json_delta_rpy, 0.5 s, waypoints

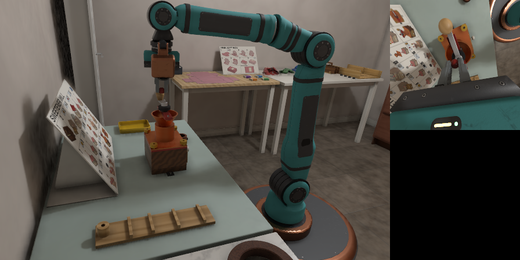R 607 -163 277, 0 -1 -100, -93 36 -1, 17. Base. Camera 957 650 506, -47 -79 -39, -87 50 4

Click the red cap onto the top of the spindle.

{"arm": {"position": {"x": -3.7, "y": 13.7, "z": -16.0}, "rotation": {"roll": 0.1, "pitch": 0.0, "yaw": -0.5}, "grip": 0.08}, "base": {"forward": 0.3, "left": -0.2, "turn_left": 0.0}}
